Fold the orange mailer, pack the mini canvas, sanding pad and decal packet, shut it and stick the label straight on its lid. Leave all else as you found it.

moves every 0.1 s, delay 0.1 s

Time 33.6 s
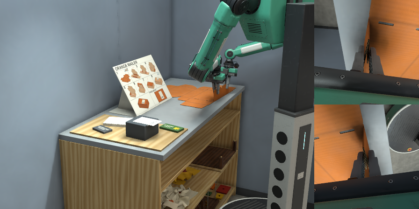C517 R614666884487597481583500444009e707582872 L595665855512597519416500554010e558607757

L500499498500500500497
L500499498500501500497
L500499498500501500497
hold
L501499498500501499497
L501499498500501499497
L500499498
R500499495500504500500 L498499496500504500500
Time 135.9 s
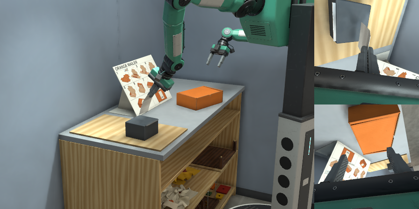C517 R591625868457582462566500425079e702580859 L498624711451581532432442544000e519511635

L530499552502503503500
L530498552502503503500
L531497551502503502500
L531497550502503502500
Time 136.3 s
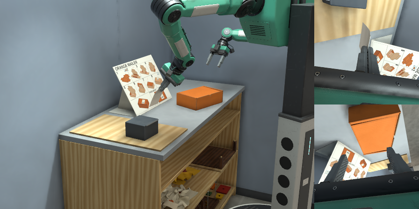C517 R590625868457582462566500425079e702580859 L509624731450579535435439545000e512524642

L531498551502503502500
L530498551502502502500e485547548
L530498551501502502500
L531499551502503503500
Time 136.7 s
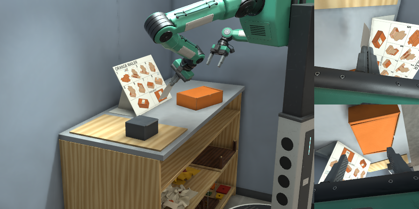C517 R590625868457582462566500425079e702580859 L524623756449576540439435546000e504549666

L531500550502503503500
L531501550502503503500
L531503550503503503500e506536558
L530504550503503503500e510532558
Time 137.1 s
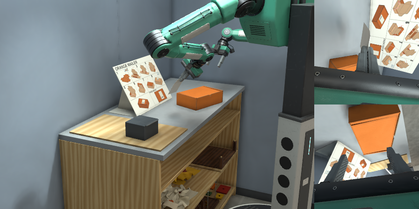C517 R590625868457582462566500425079e703580859 L537624778448573544444432547000e506568690

L530505550503503503500e514529556
L530507550504503503500e518527554
L530507548504503504500e520523551
L530507549504504504500
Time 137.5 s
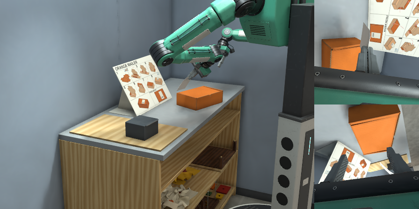C517 R591625868457582462566500425079e703580859 L550627801446568550450427546000e514580714

L530507549503504504500
L529508549503503504500
L529508549504503503500e527511545
L529508548504504503500e528507544
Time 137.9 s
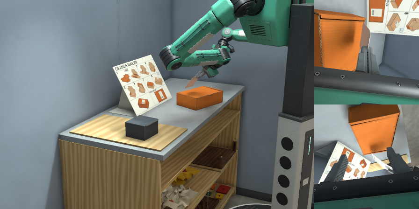C517 R591625868457582462566500425079e703580859 L562630820445563555456422545000e523586730

L527507544504504503500e528505538
L517504527
L505500507501501501500
hold
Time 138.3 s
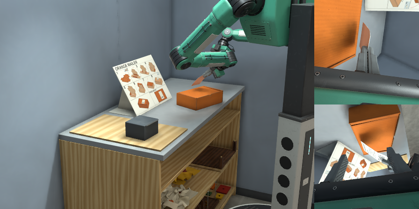C517 R591625868457582462566500425079e703580859 L573633839445558560461418543000e534589745

hold
hold
hold
L500500499
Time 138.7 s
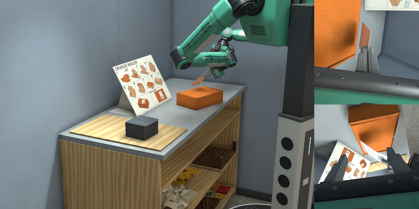C517 R591625868457582462566500425079e703580859 L573633838445557561462418543000e534588745

L499500498
hold
hold
hold
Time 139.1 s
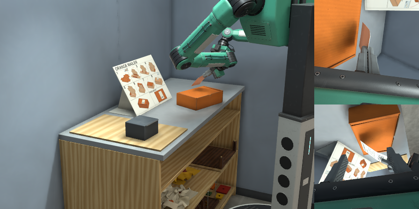C517 R591625868457582462566500425079e703580859 L573633838445557561462418543000e534588745

hold
R486513487503500497478 L501510499
R471528476505499495460 L502520498
R463533471506499494460 L503521494
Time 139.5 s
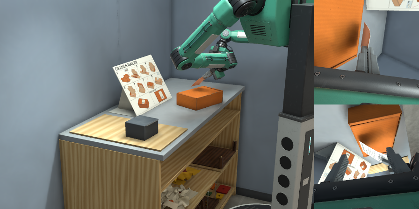C517 R585631863460584464567500425056e696582858 L573638838445557560462418543000e535590744

R464532472506500494460 L505517492
R466531472506500494475 L508516491
R468532473506499494482 L509516491
R473536477505499495500 L509522491e508507498
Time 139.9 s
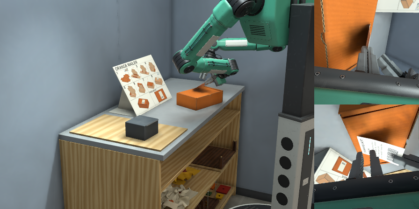C517 R571644853468590470567500426003e682586854 L575645835445557561462418543000e538593743

R479538482504500496500 L507525492e509507499
R489527490 L504516495e506505499
R497513496 L502505497e502502500
hold
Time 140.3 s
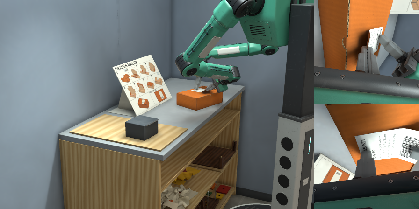C517 R563657847472593474568500426000e669590848 L578653833445557561462418542000e541596741

hold
hold
L500497500499500499512
L501493499
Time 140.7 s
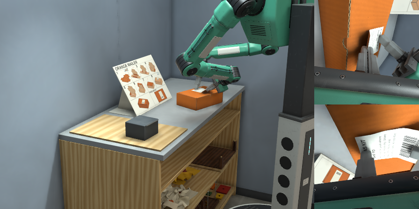C517 R563657847472593474568500426000e669590848 L578653833445557561461418542003e541596741

L510487489500500500500
L520487478
R501506499 L522503475
L518521479e512510494
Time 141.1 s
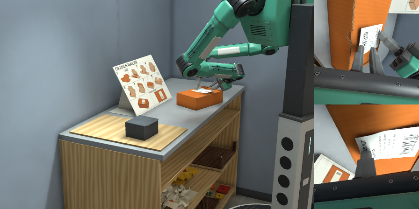C517 R563657847472593474567500426000e669590848 L584651826445558561461418542012e542598738

L509533489e513509497
R502506498 L499535500e511507499
R509506491 L497522503
R516507483 L499507501
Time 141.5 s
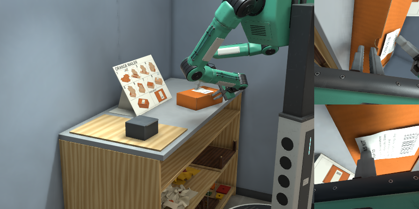C517 R563657847472593475567501426000e670590848 L586663824445557560461418542012e547601738

R522507477500500499500
R524507475
R524507475
R523508475
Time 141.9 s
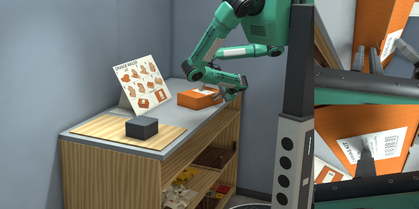C517 R571657839471593476567502426000e679593847 L587664823445557560461418542012e547602737

R522507476e517504498
R521507477
R516507483
hold
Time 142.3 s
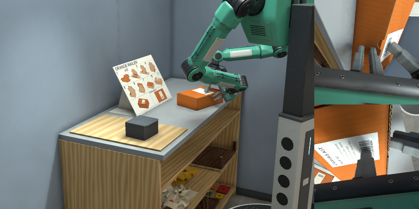C517 R577657832471593476567502426000e684594846 L587664823445558560461418542011e548602737

hold
hold
R511487505499500498540 L502485487500500500540
R520468515499500498540 L504472474500500500540
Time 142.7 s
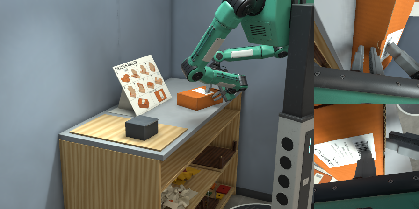C517 R578657831472593476567501426000e686594846 L586663823445558560461418542012e547601737

R526457526499500500540 L498465468500500500540
R532461532499499500530 L490464468e473489482
R534465535 L485464468e471486482
R530468534500500500500 L484467471e474487482
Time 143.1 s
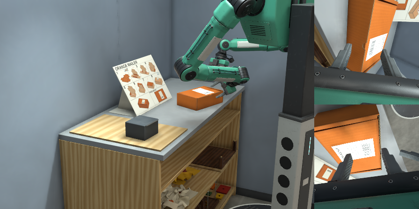C517 R593639845472593475568500426059e700584855 L583646808445558560461418543060e536598728

R518480521 L490479482
R506494505 L497493493
L499498498
hold
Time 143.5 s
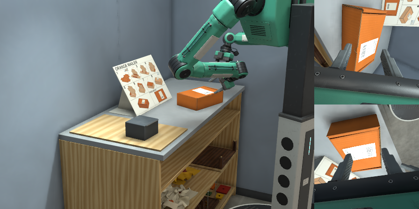C517 R597634851472593475567500426059e705581858 L581641804445558560461418543060e532596725

hold
hold
R499499498
hold
R499500499
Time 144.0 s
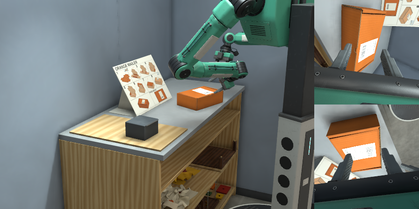C517 R597634851472593475567500426059e705581858 L580641804445558560461418543060e532596725

hold
hold
hold
R482508496500500500484
R463518494500500500467
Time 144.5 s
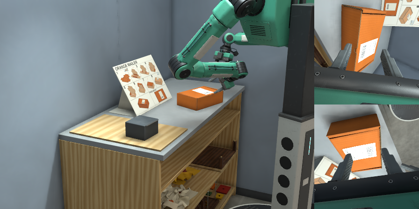C517 R596635851472593475567500426059e702582857 L581641804445558560461418543060e532596725

R455522494
R456521495501500500474
R457521494
R459521493500500500489
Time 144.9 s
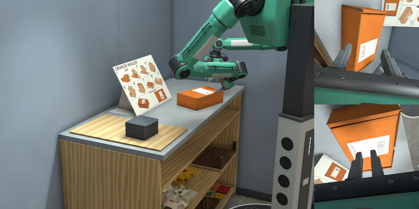C517 R577645849473593474567500426010e682587853 L580641804445558560461418543060e532596725

R465526494
R473529496
R486522498501500501500
R497512499
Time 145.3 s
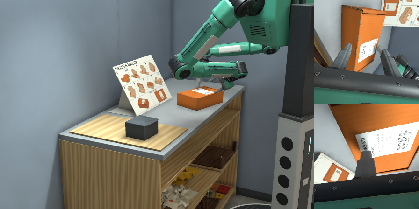C517 R562657847473593474568499426000e668590848 L580641803445558560461418543060e532596725

hold
hold
hold
hold
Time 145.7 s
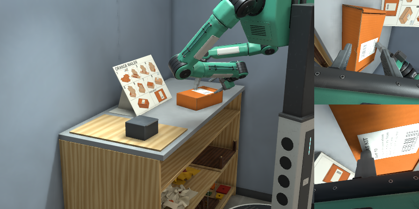C517 R562657847472592475568501426000e668590848 L581641803445558560461418542060e532596725

hold
hold
R509489502500500499540
R517473506500500499540
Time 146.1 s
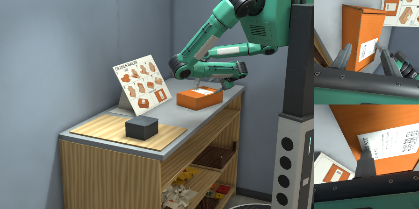C517 R563656848473593474568500427001e669590848 L580641803445558560461418543060e532596725

R525466511500500500540
R534469513500500500537
R537472514e534486517
R537472514
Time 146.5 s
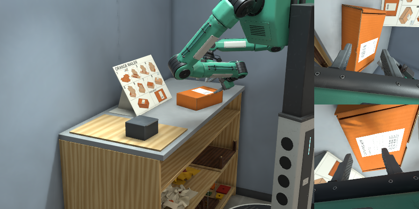C517 R576642853472593475568500426060e684585855 L580641804445558560461418543060e532596725

R536473515
R532476514
R520485508
R506494501
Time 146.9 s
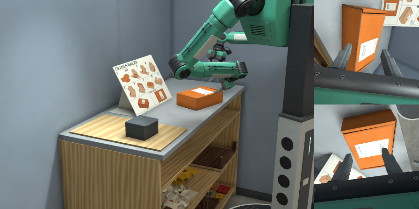C517 R589632859472593475568500426060e696580860 L581641804445558560461418543060e532596725

hold
hold
hold
hold
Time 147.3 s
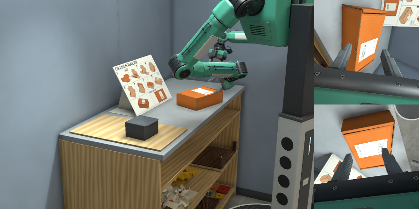C517 R589632859472593474568500426060e696580860 L580641804445558560461418543060e532596725

hold
hold
hold
hold
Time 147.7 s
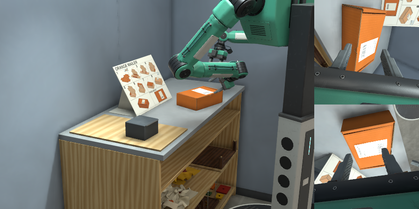C517 R589632859472593474568500426060e696580860 L580641804445558560461418543060e532596725

hold
hold
hold
hold
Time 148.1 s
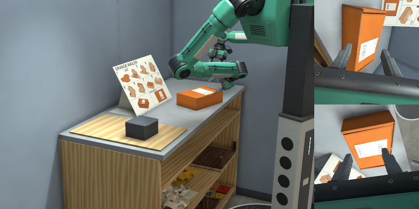C517 R589632859473593474568500426060e696580860 L580641804445558560461418543060e532596725

done
